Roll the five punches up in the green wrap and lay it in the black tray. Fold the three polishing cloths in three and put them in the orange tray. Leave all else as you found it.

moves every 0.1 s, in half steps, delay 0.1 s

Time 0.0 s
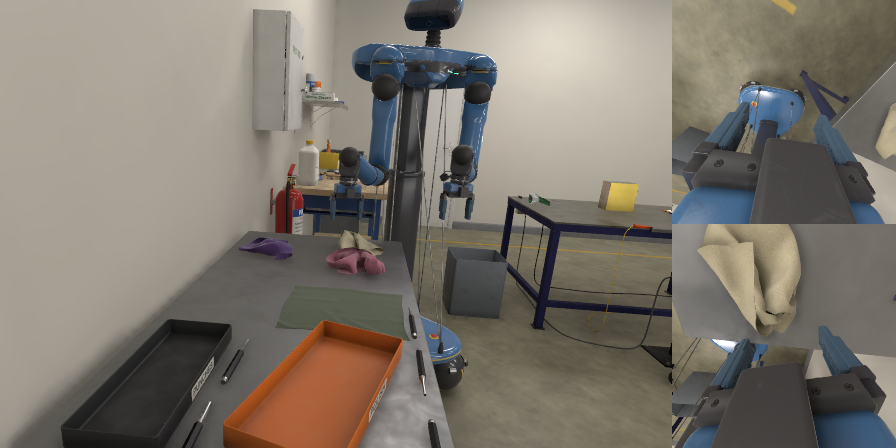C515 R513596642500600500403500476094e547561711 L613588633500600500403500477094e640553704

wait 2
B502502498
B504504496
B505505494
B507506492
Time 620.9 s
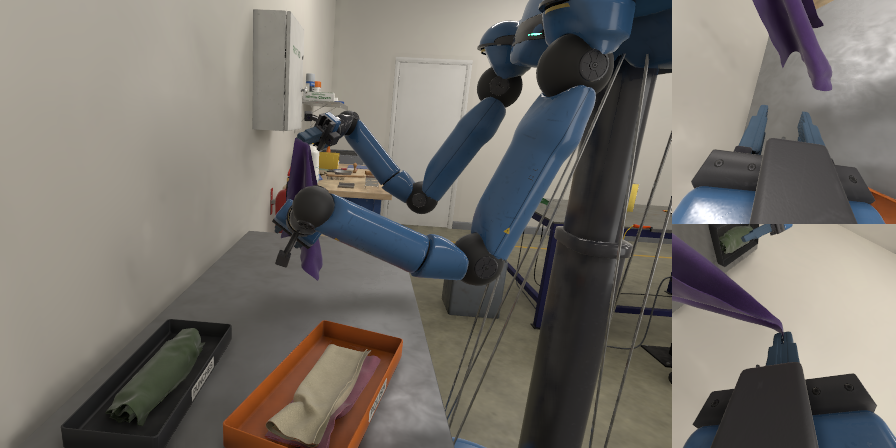C515 R475519537446520418536418456002e565557564 L475570485474547584582557493045e567563439

hold
hold
hold
hold
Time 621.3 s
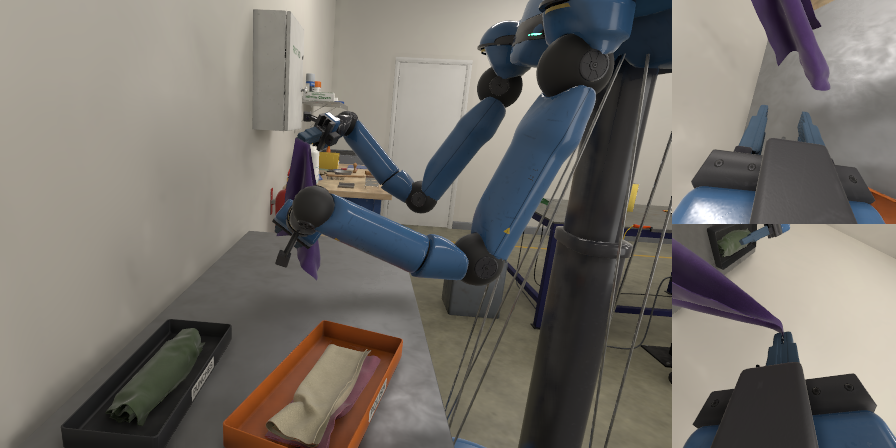C515 R475518537446519418537418457002e565557564 L475570485474547584582557493045e567563439

hold
hold
hold
hold
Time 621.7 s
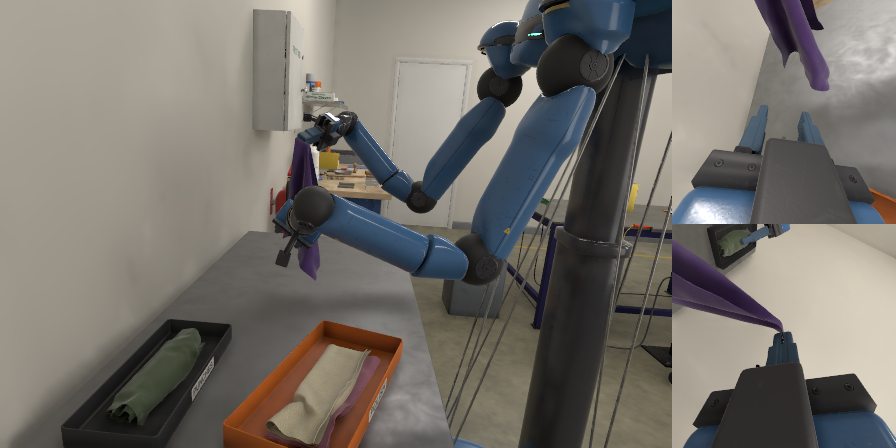C515 R475519537446519418537418457002e565557564 L475570485474547584582557493045e567563439

hold
hold
hold
hold
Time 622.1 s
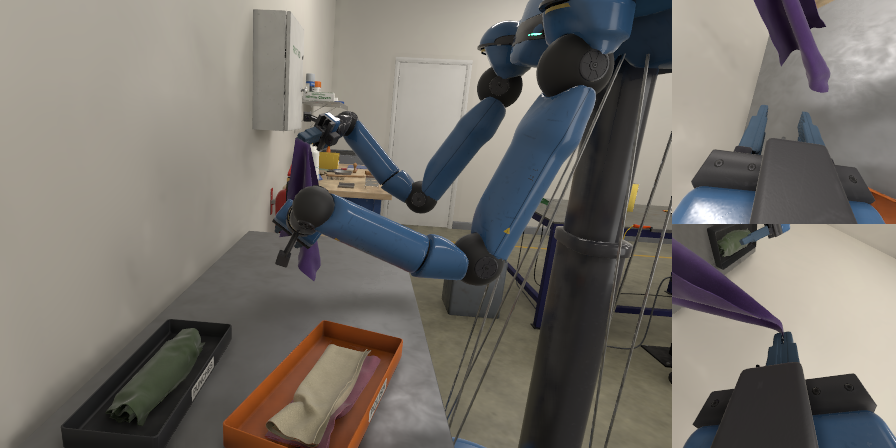C515 R475519537446519418537418457002e565557564 L475570485474547584582557493045e567563439

hold
hold
hold
hold
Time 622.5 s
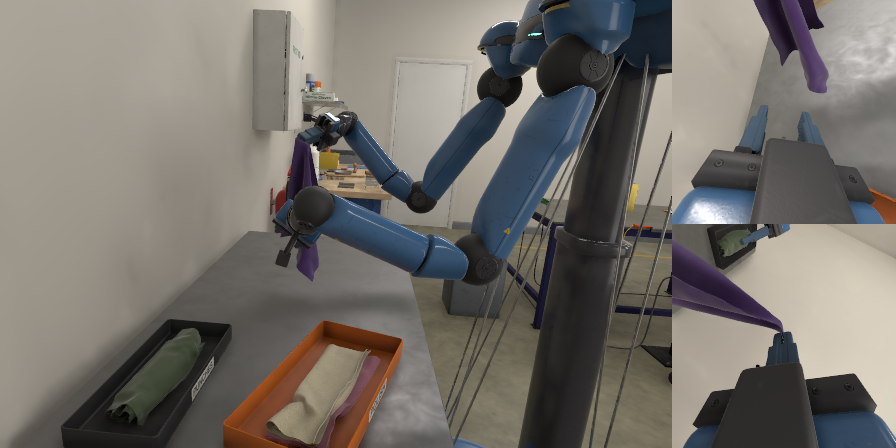C515 R475519537446519418537418457002e565557564 L475570485474547584582557493045e567563439

hold
hold
hold
hold
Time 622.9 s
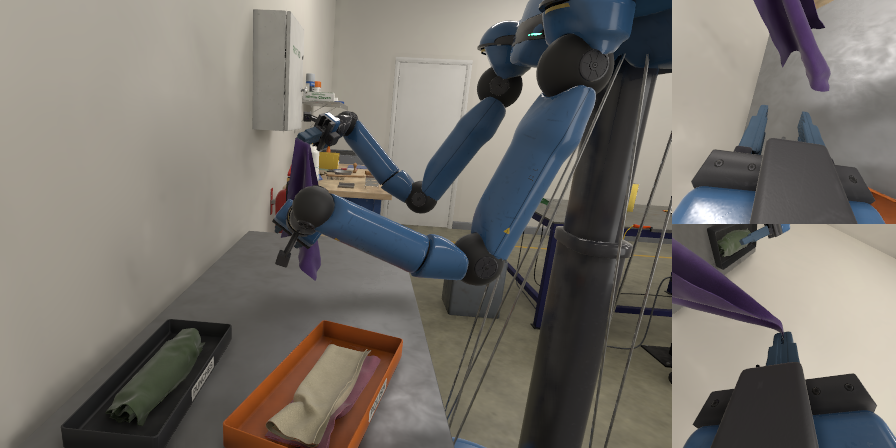C515 R475519537446519418537418457002e565557564 L475570485474547584582557493045e567563439

hold
hold
hold
hold
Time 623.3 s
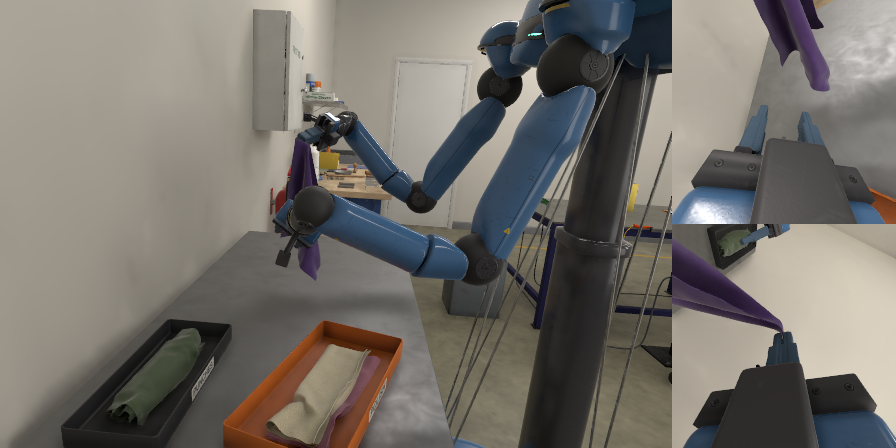C515 R475519537446519418537418457002e565557564 L475570485474547584582557493045e567563439

hold
hold
hold
hold
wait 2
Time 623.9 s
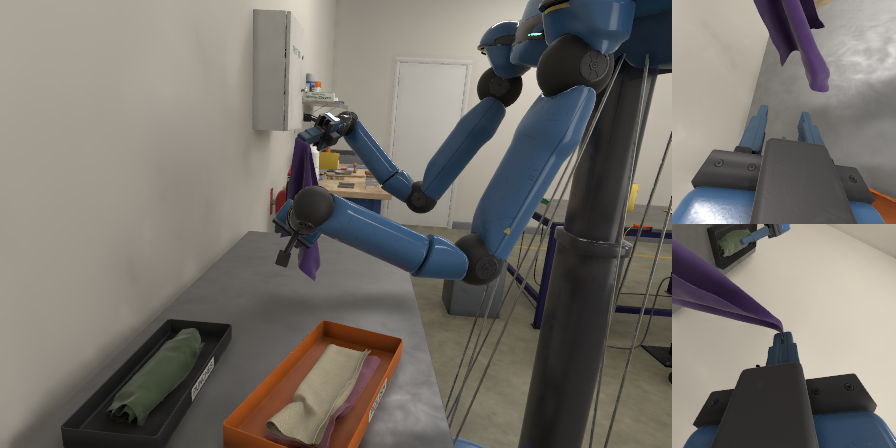C515 R475519537446519418537418457002e565557564 L475570485474547584582557493045e567563439

hold
hold
hold
hold
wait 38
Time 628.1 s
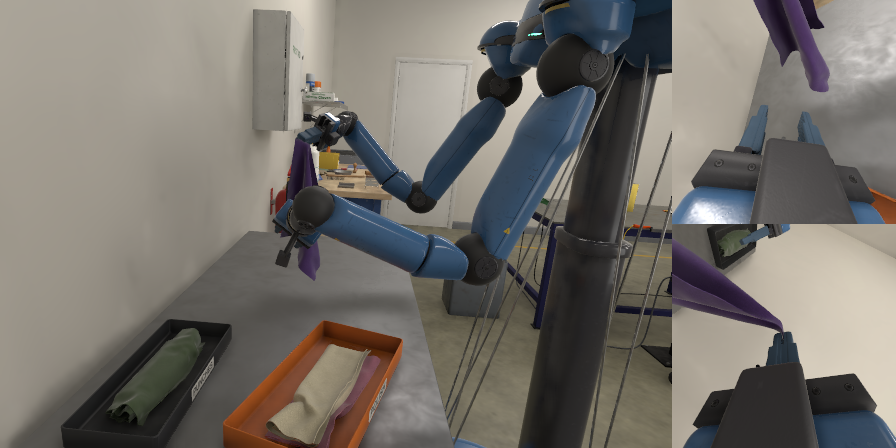C515 R475519537446519418537418457002e565557564 L475570485474547584582557493045e567563439

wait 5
L501500501500500500485
L501500501501498499500
L503500503501496496500
L507500504504494493500
L509500508505490489500
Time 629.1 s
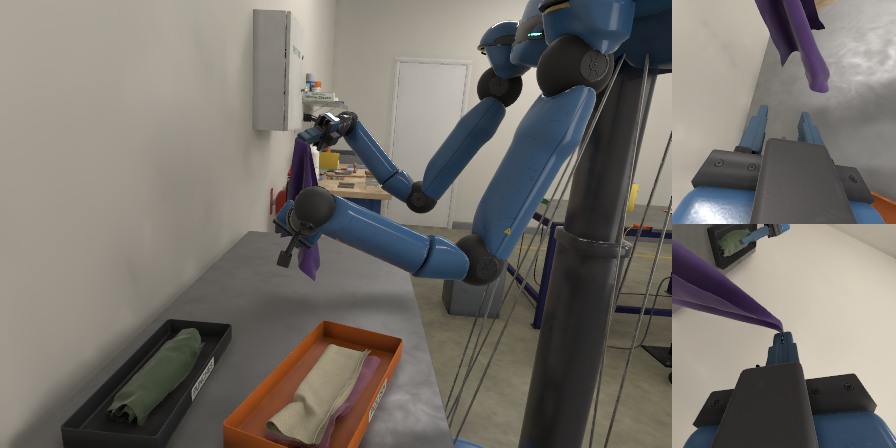C515 R475519537446519418537418457002e565557564 L475570485474547584583556495045e568564439

L512498511507488484500
L514498514508486483500
L516500515510484481500
L517502517512482479500
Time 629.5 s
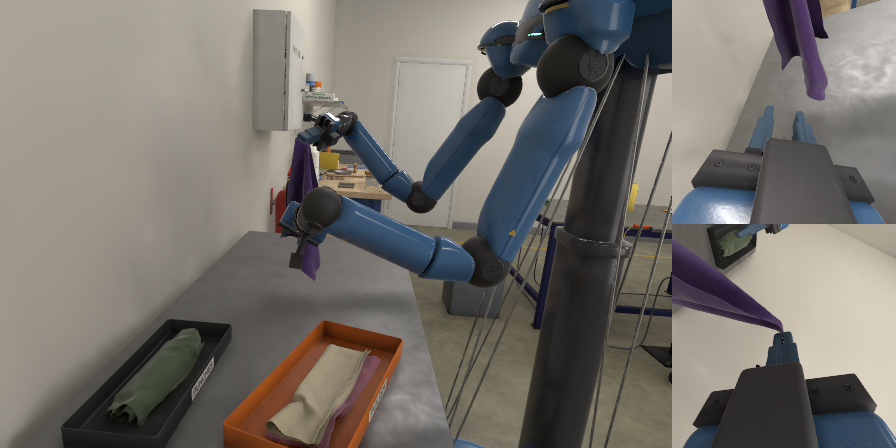C515 R475519537446519418537418457002e565557564 L478570488471546584589545506030e573565440

L517500519512482476500
L519500521512480476500
L519500521514480477500
L522502524514480477500
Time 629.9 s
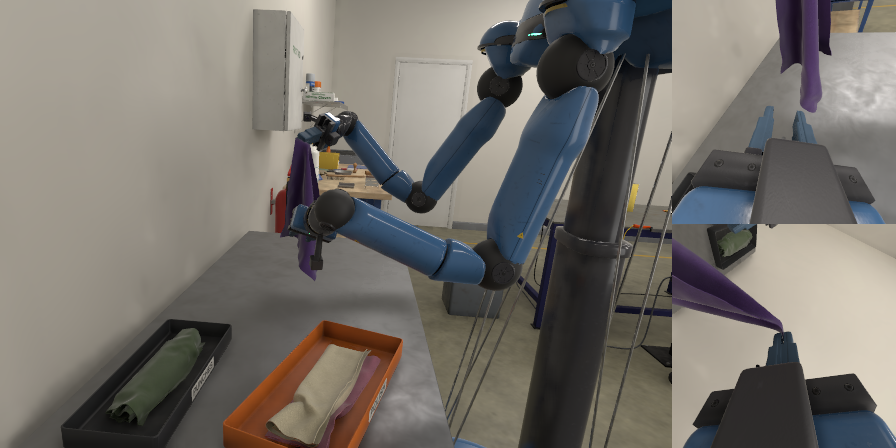C515 R475519537446519418537418457002e565557564 L481570491467544584593530521030e577566441

L522500524514478477500
L522500526515478478500
L522502526515480481500
L523500528514480483500
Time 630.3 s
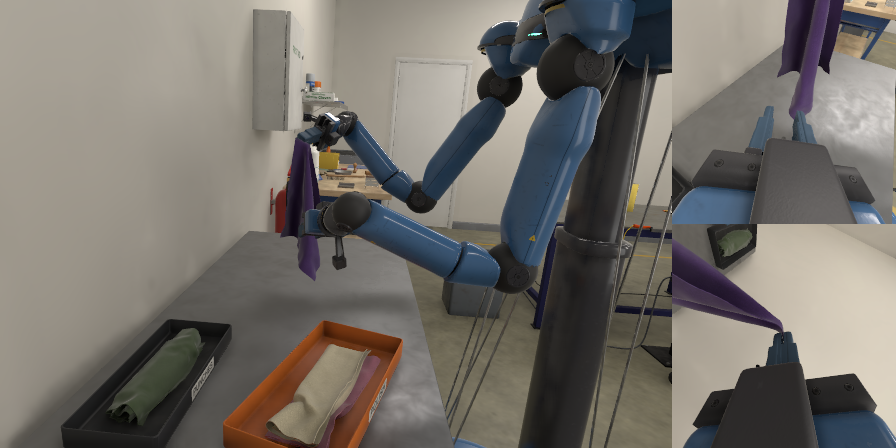C515 R475519537446519418537418457002e565557564 L486570497461541582592510539030e585568442

L520500528514480486500
L520500528514482488494
L522502532513484493500
L525502538511484494500
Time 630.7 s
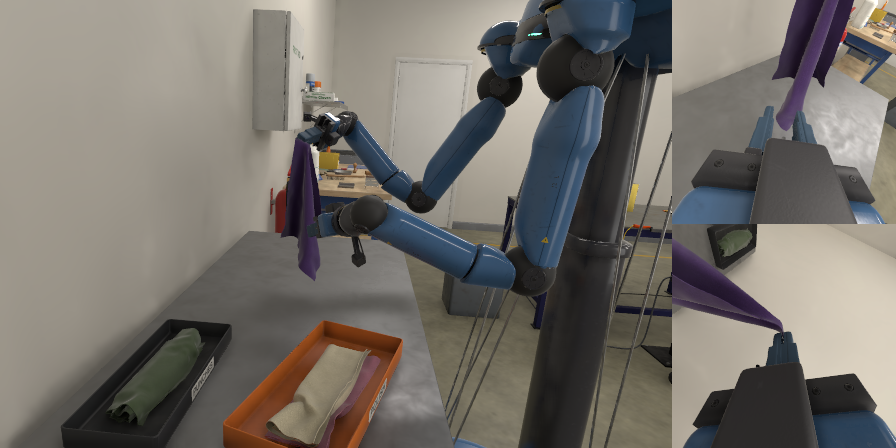C515 R475519537446519418537418457002e565557564 L491571504453537580584494553030e596569441

L529502542511482494500
L532502547513482496500
L531504552513482496500
L528504555513482496500
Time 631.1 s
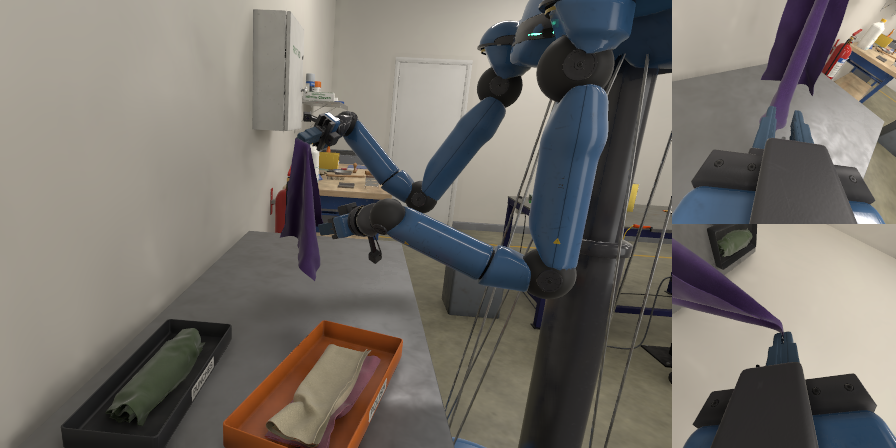C515 R475519537446519418537418457002e565557564 L496571512445533576577486562024e602568439

L522504555511480497500
L514506555513480498500
R500500500 L500504558514480497500
L488504561514478497500
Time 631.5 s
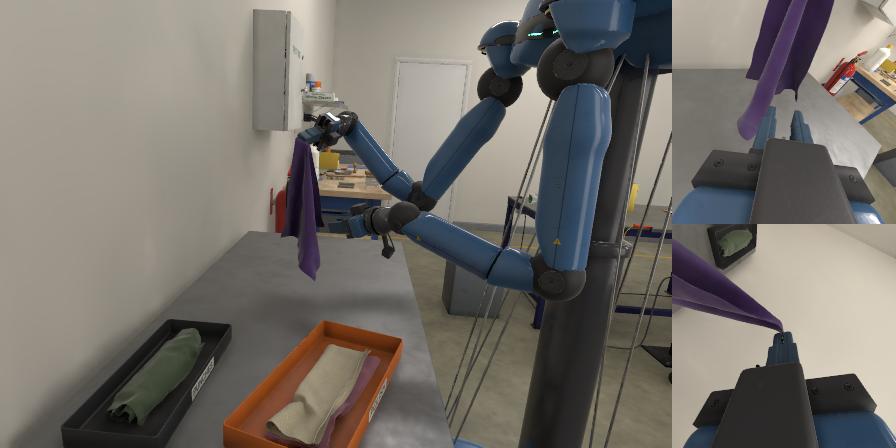C515 R475518537446519418537418457002e565557564 L501572524434528570567478571024e603568436

L483502556513478498500
L482502544510482498500
L491500524506490500500
L497500506
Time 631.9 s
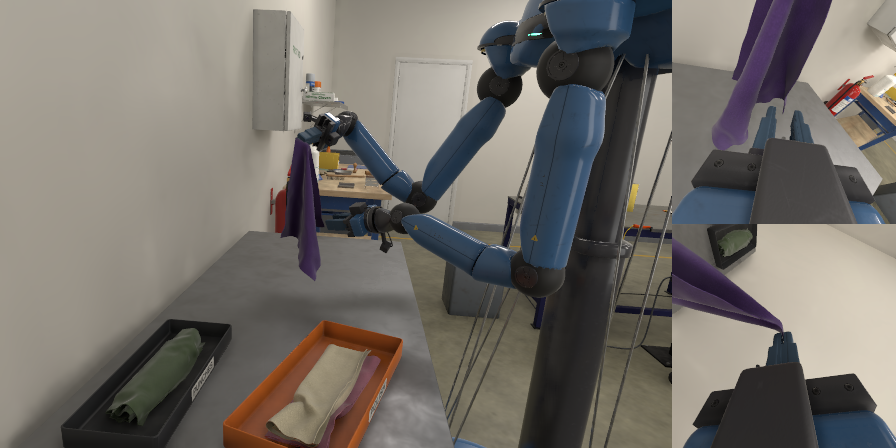C515 R475519537446519418537418457002e565557564 L498573536425523561555470578024e596569442

hold
hold
hold
hold
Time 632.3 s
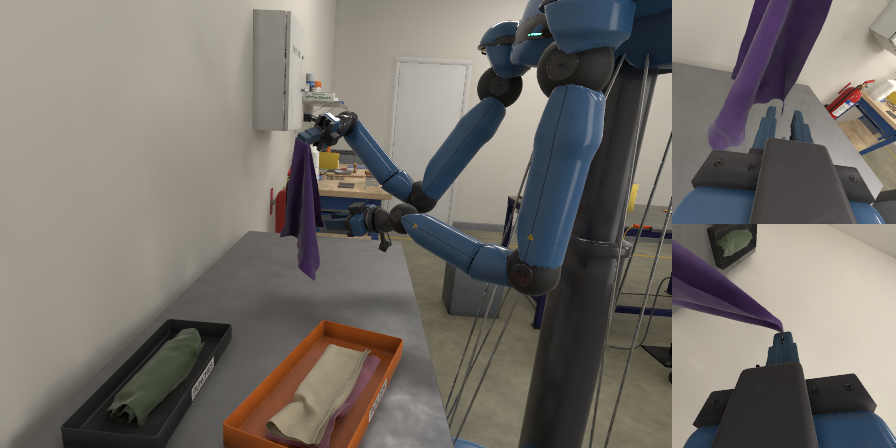C515 R475519537446519418537418457002e565557564 L498573537424522561554470579024e595568442

hold
hold
hold
hold
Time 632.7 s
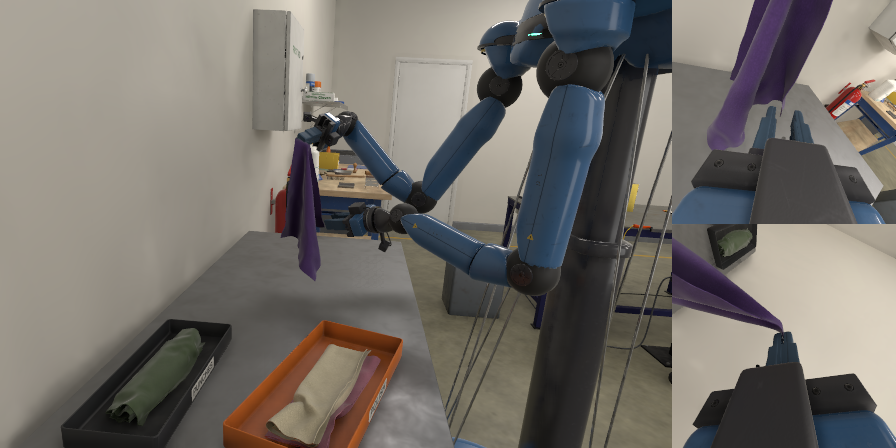C515 R475519537446519418537418457002e565557564 L498573537424522561554470579024e595568442

hold
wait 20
L496500504
L489502509
L480506515
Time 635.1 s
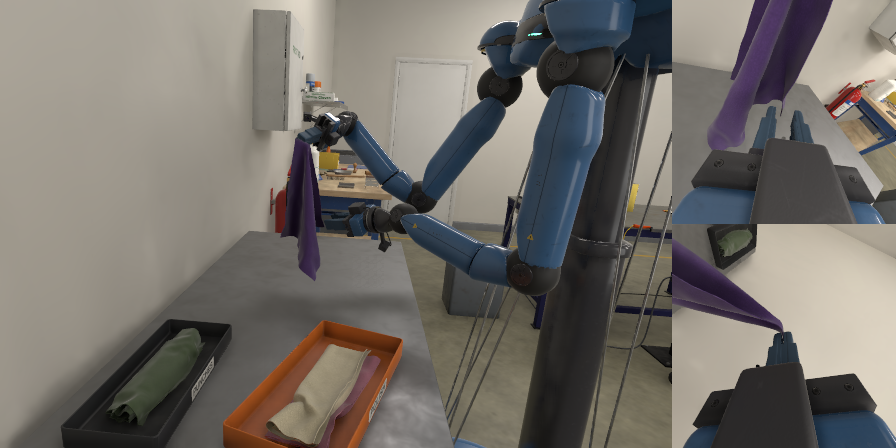C515 R475519537446519418537418457002e565557564 L497573538424522561554470579024e594568443

L476508519
L472508520
L473508519
L479506516
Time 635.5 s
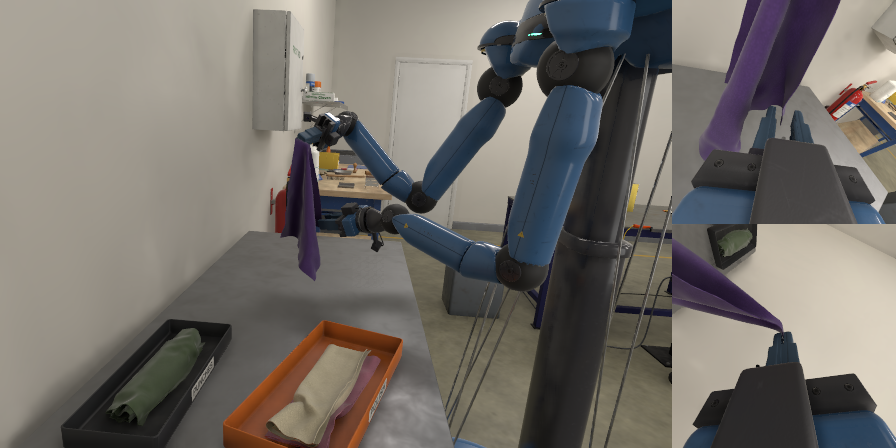C515 R475519537446519418537418457002e565557564 L492575541424522561554470579024e591568447

L487504510
L493500504
hold
L501500499
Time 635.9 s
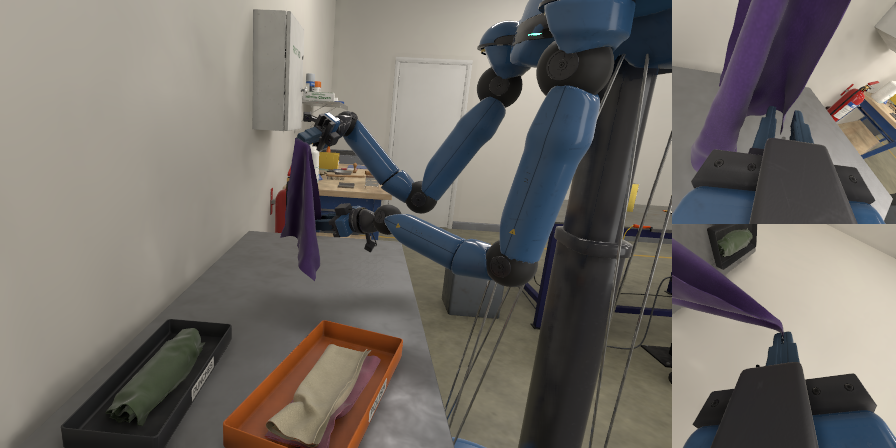C515 R475519537446519418537418457002e565557564 L489576544424522561554470579024e588568450

L501500499500500500476
hold
hold
hold
hold
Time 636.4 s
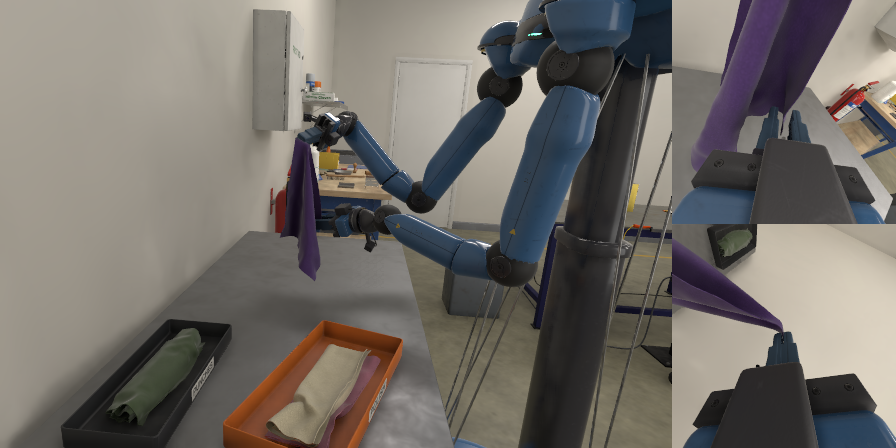C515 R475519537446519418537418457002e565557564 L489576544424522561554470579011e588568450

hold
hold
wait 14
R500500500499500499500 L500498497499502501500
R500500500500502497500 L500498494494504503500
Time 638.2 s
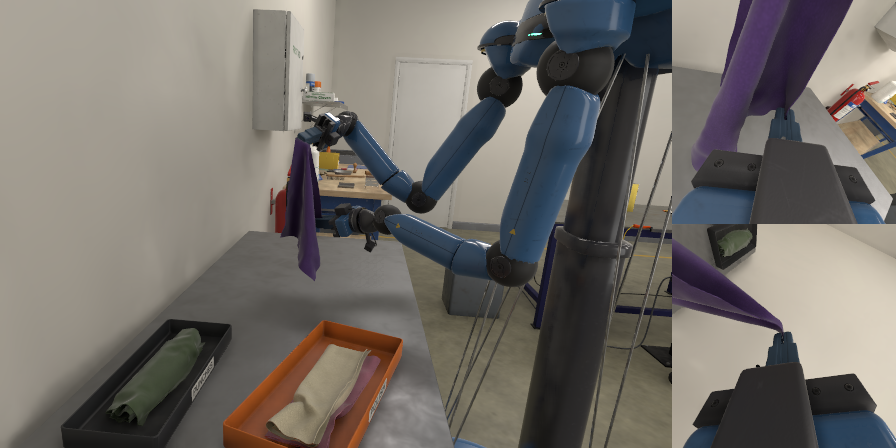C515 R475519537446519418537418457002e565557564 L489576544424522561554470579002e588568450

R500500500500506497500 L500498486490506504500
R499502501500510494500 L500496480486508506500
R499502501500514492500 L498494476482510507500
R497502500500516492500 L497492472479512510500
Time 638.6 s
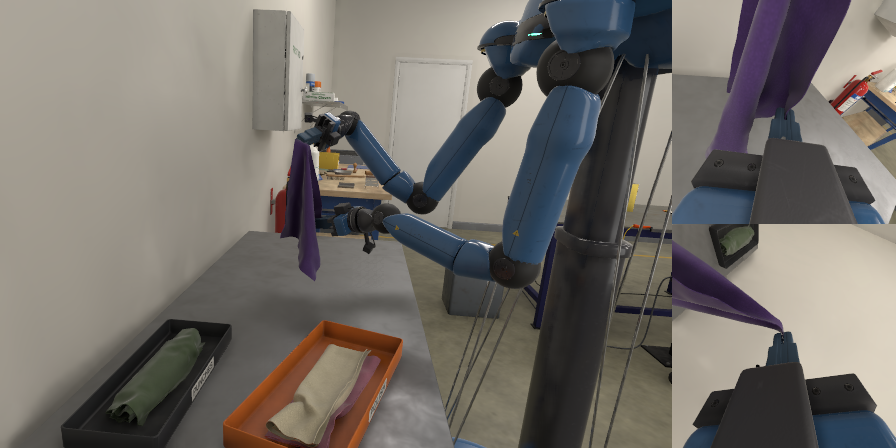C515 R475519538443522421531416455002e566558563 L488575540426525563559479578002e589568449

R496504501500516492500 L498492468476516513500
R497504503501518490500 L498492465473518513500
R497504503501520490500 L498492465472518512500
R496504504500522489500 L496490463471518513500
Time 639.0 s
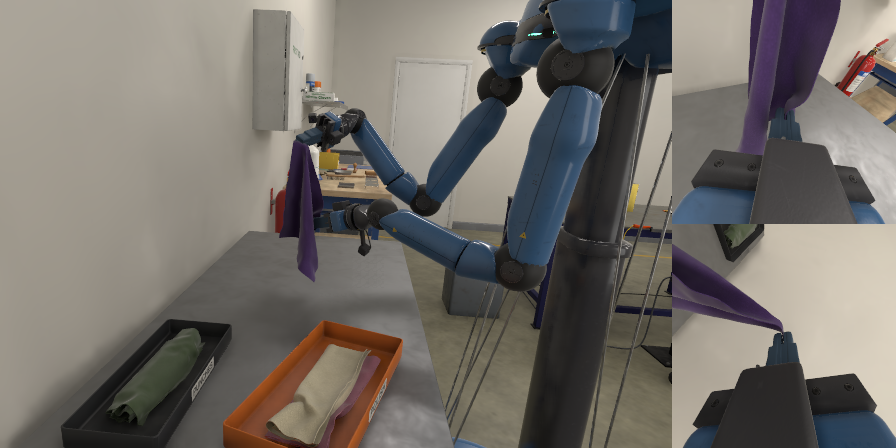C515 R474520538434526429519415451002e568559561 L488574533432530566569499572002e590568446

R496504504500522486500 L495488462471518516500
R497506503501520487500 L495490462472518515500
R497506503500520489500 L496490463473516513500
R497506506500520489500 L495488465473516513500
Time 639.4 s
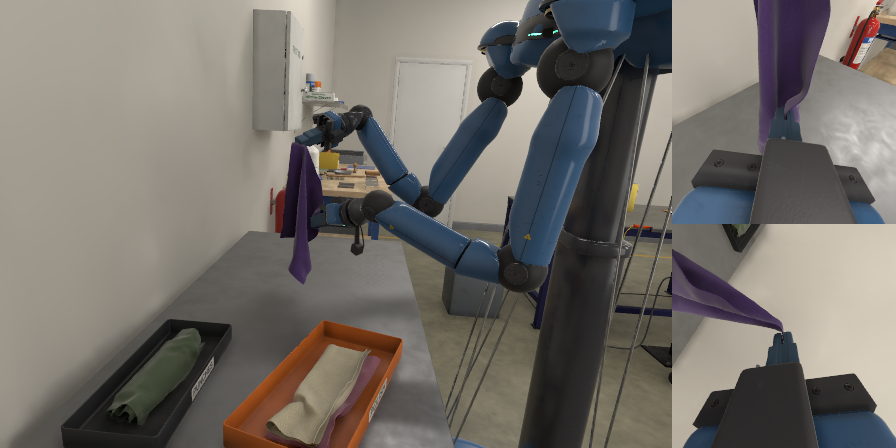C515 R473521539427533440503414449002e569560559 L487572525437537568577520560002e590568445

R499506504498520487500 L494488466473516513500
R497506503498520487500 L491486466473516513500
R496508501498520487500 L488484466473518513500
R494510503498520487500 L484480465473520516500
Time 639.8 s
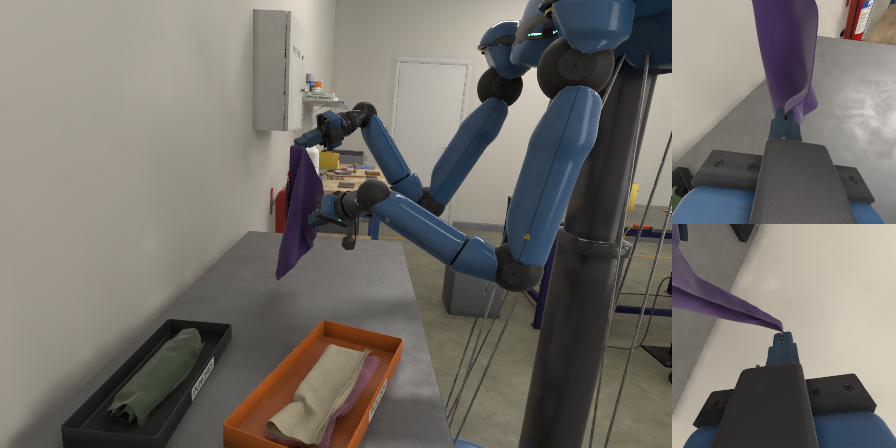C515 R473523540422539452487414451002e570560557 L485569517441545568581539544002e589568445

R496510504497522486500 L481478465473520516500
R496510504497522486500 L479478464473520516500
R494512503497522486500 L478478465473520516500
R496512501495522485500 L478476465472518515500
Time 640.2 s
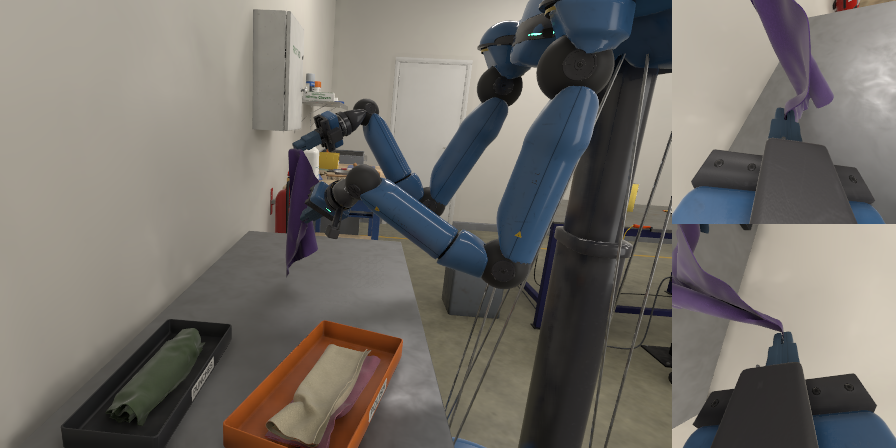C515 R472525541419546464471415456002e569560554 L481564509446551567580556522002e582567446

R496512501495522485500 L477474467473514513500
R494512503497522486500 L475474468473512510500
R494514503497522486500 L477476469476510508500
R497514503496522487500 L478474471476506505500
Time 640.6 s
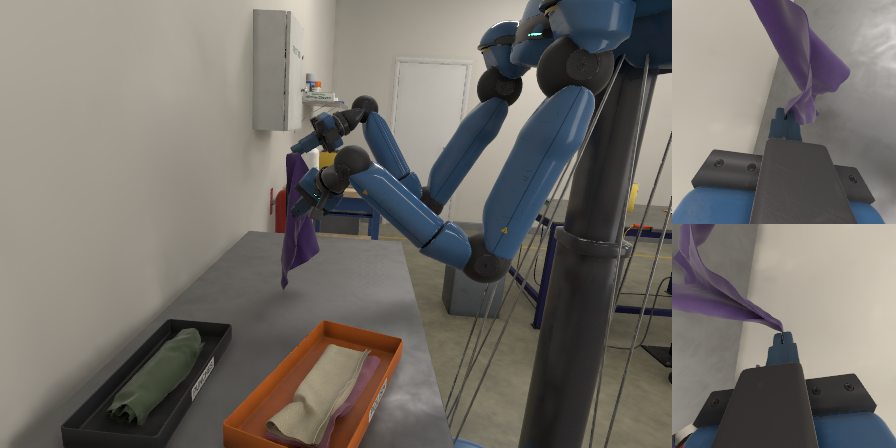C515 R470529541420555477453418467002e566559551 L475558501448560561575566499002e571565448

R496512501496522487500 L480474472477500503500
R494512503496522487500 L480470472477494503500
R494512503494524486500 L477468472476488502500
R494514503494524486500 L477466472476484502500
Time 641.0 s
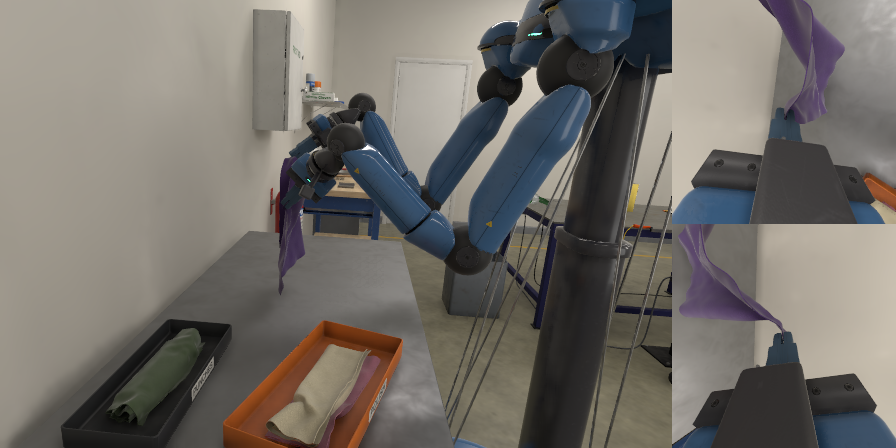C515 R469531542422562488441422479002e564558548 L470552495445568547574567490002e563561450

R494516503494524486500 L475464471476480502500
R494516503494524486500 L475462471476478502500
R494514503494522486500 L478462474477476503500
R494512503494522489500 L480466475480476503500
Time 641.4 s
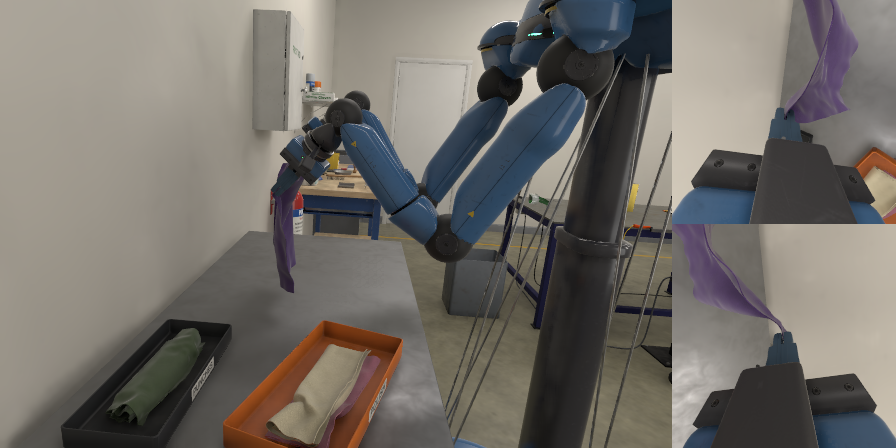C515 R468535542427569498432427492002e561557546 L466545489438573528574566490002e557558454

R494510503496520490500 L484470479483478503500
R499510501496514490500 L487474482484482502500
R499506501497510494500 L490480487489488503500
R499504501497508497500 L494486492493492502500
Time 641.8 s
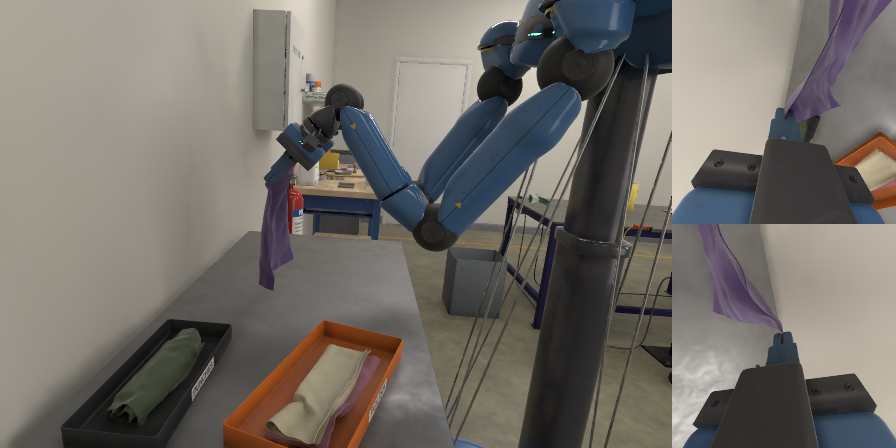C515 R467537543433574504426433504002e558555544 L462539485434575509574567493002e551554459

L499494496
hold
hold
hold
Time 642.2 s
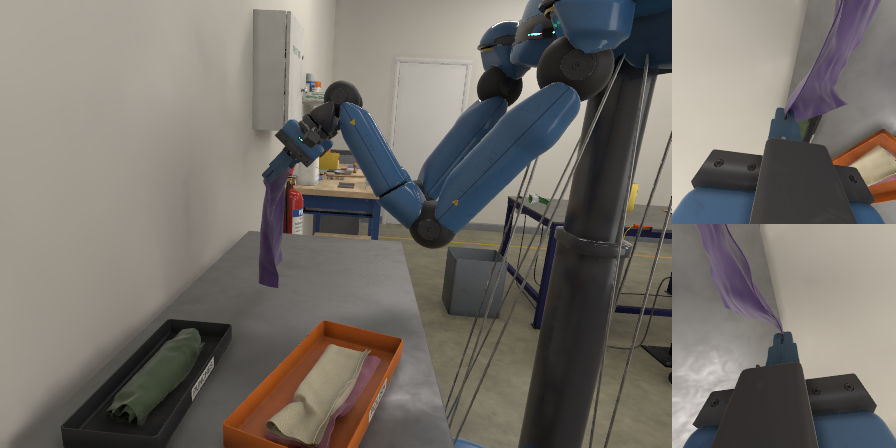C515 R467537543433574505426433507002e558554544 L461538484434575506574567494002e550553460

hold
hold
hold
hold
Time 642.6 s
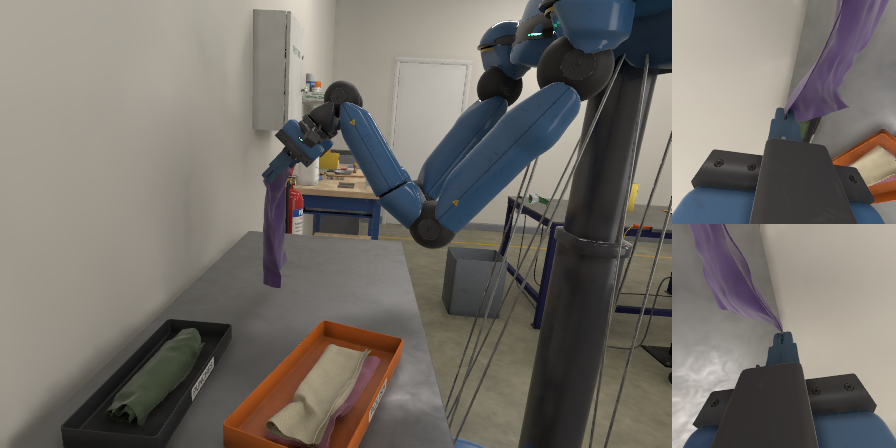C515 R467537543433574505426433506002e558554544 L461538484434575506574567494002e550553460

hold
hold
hold
hold
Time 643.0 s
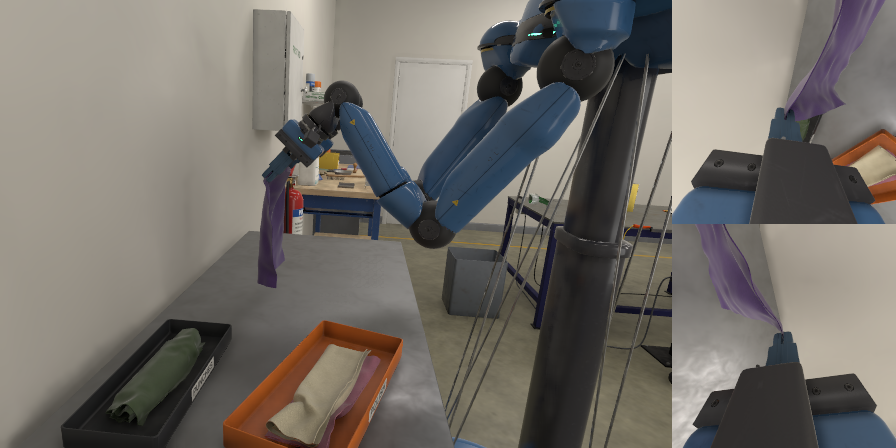C515 R467537543433574505426433506002e558554544 L462538484434575506574567494002e550553460

hold
hold
hold
hold
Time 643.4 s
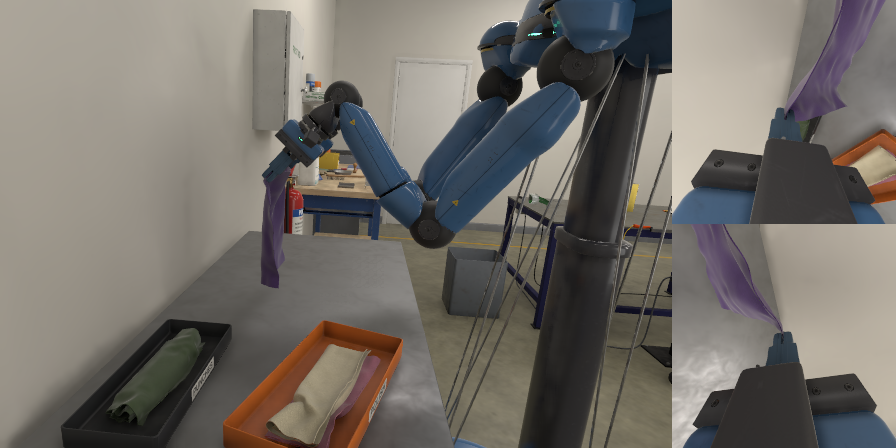C515 R467537543433574505426433506002e558554544 L461538484434575506574567494002e550553460

hold
hold
hold
hold
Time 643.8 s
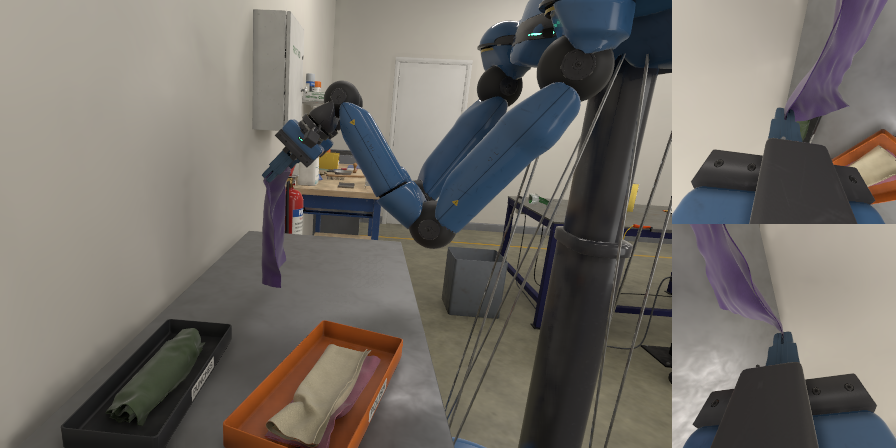C515 R467537543433574505426433506002e558554544 L461538484434575506574567494002e550553460

hold
hold
hold
hold
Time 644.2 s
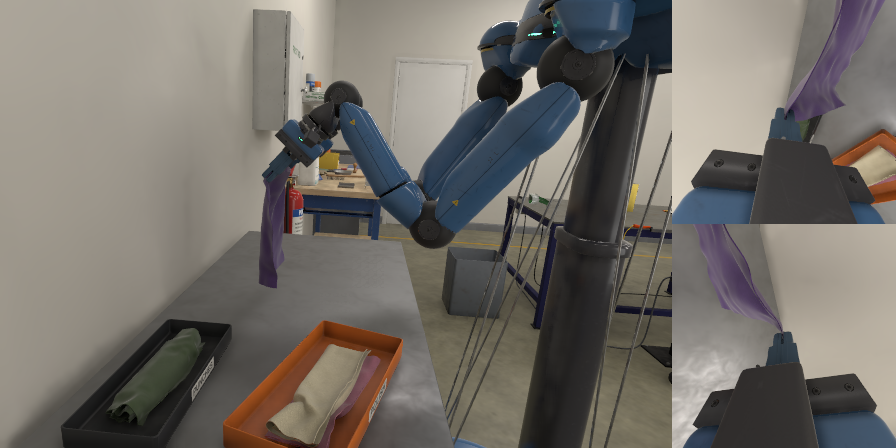C515 R467537543433574505426433506002e558554544 L461538484434575506574567494002e550553460

R500504500 L500506500
R500512500500500497500 L499516499
R501520501 L497528497499498499500
R501524504500500497500 L497536497
R501526504500500497500 L499538499500500497500
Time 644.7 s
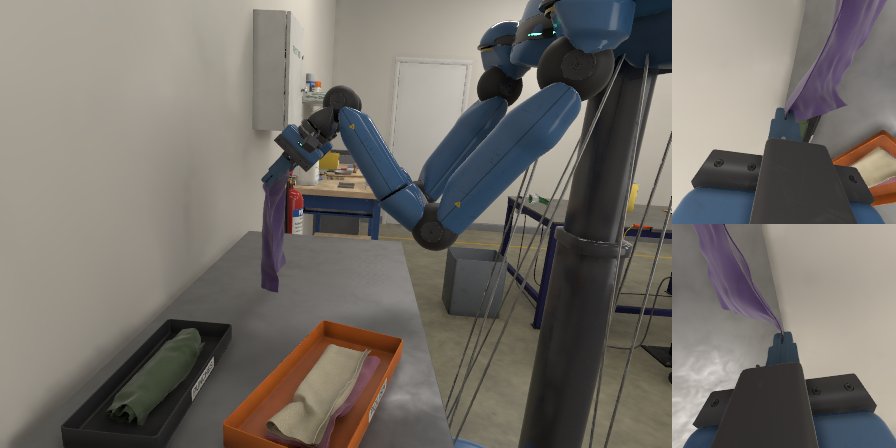C515 R467540543434575505425434506002e559555544 L461541484434575505575566494002e551554459

R503526503500500497500 L497536497
R501522501500500497500 L499530496500500497500
R500514500 L500522497
R500506500
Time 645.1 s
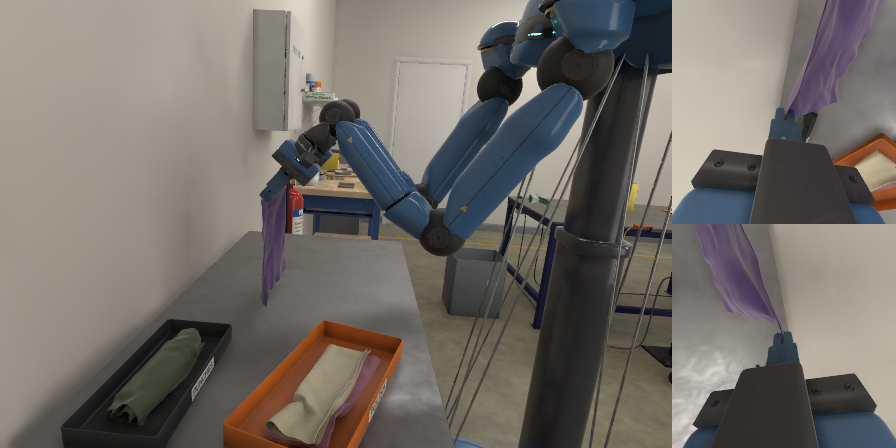C515 R467546544436576505424436506002e561557545 L460549483435576505576565494002e555556458

hold
hold
hold
hold
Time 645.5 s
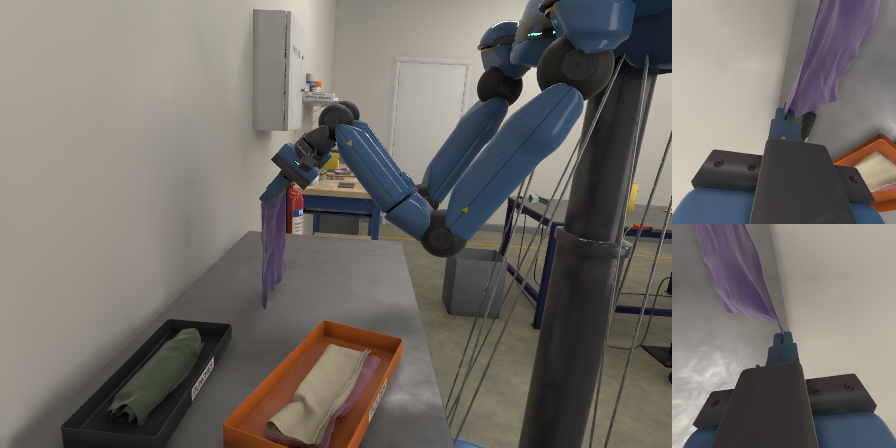C515 R467546544436577505424436506002e562557545 L460550483436576505576565494002e555557457

L500500500
hold
hold
hold
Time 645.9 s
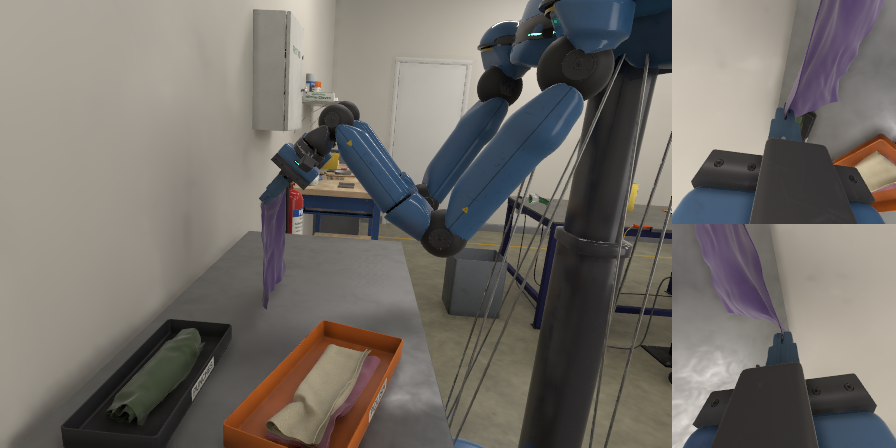C515 R467546544436577505424436506002e562557545 L460550483436576505576565494002e555557457

hold
hold
hold
hold
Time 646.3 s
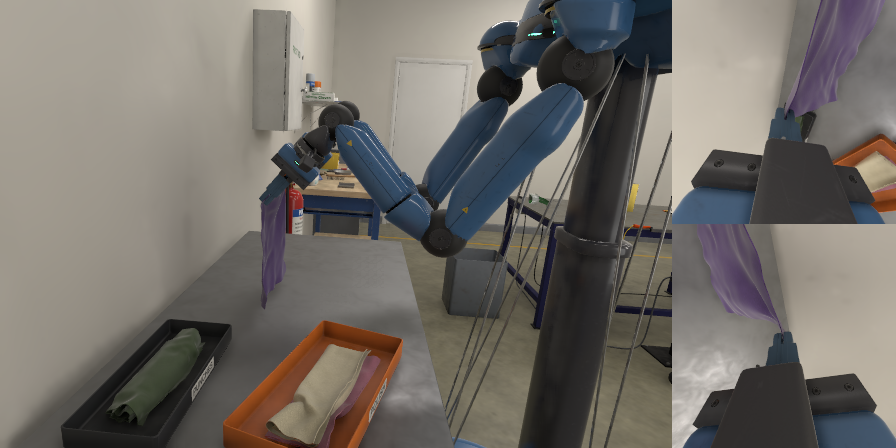C515 R467546544436577505424436506002e562557545 L460550483436576505576565494002e555557457

hold
hold
R511510500 L510508498
R521520498 L521518498499502499500
R530528498 L531528499
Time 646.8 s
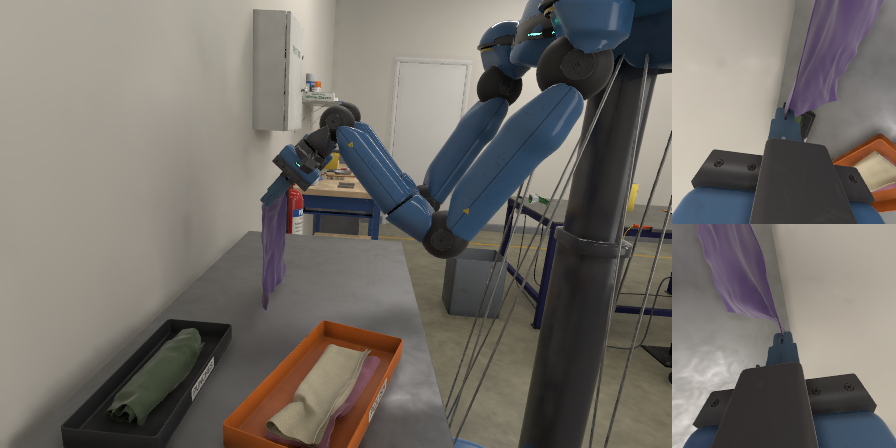C515 R468548544436577505424436506002e563557545 L462552483436577505576564494002e556557457

R535532498 L535532498
R535530498 L535530498
R532528498 L531528497
R530528498 L528528497
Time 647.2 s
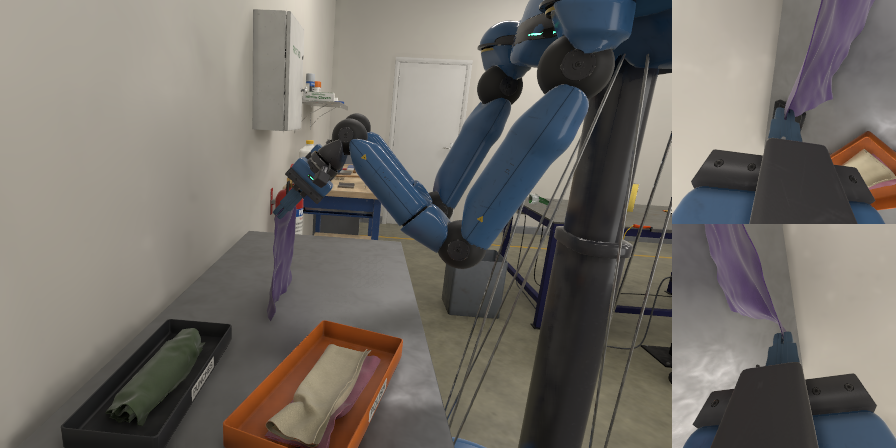C515 R475555543436576505424435506002e572562545 L469558483436577505576564493002e564561455

R530528498 L527526498
R531528499 L528526499
R532528498 L530528498
R535532498 L534532497
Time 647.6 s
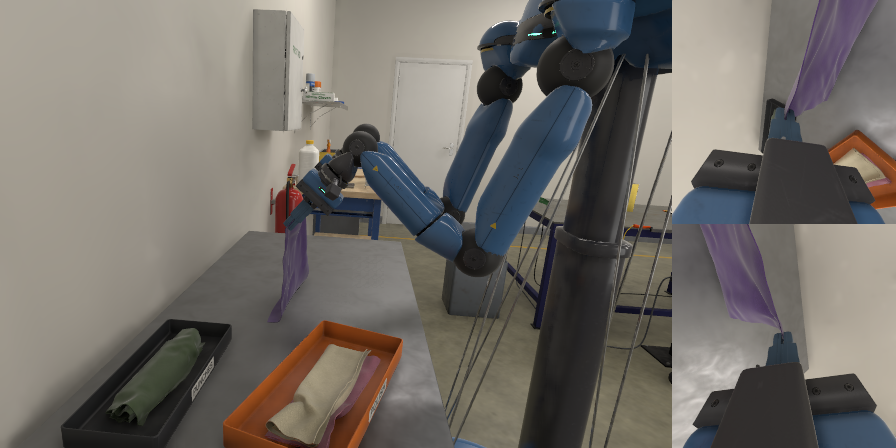C515 R483562543436576505424436506002e583566546 L476565482436577505576564493002e574565451

R540538496 L537536496
R540540496 L537538496
R541542495 L540540496
R542542496 L540542496
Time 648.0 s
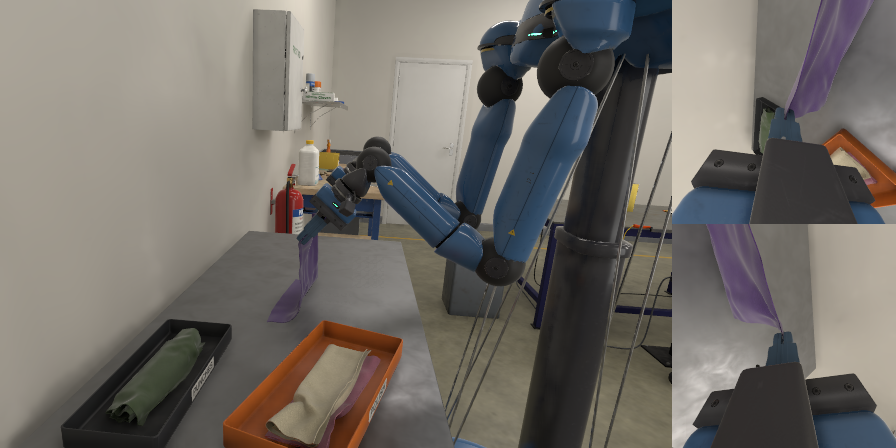C515 R491571542436577505424436506002e596568547 L484574481436577505577564493002e584567447

R541542498 L538540498
R538540498 L538538498
R538538498 L537536496
R537536496 L535534495
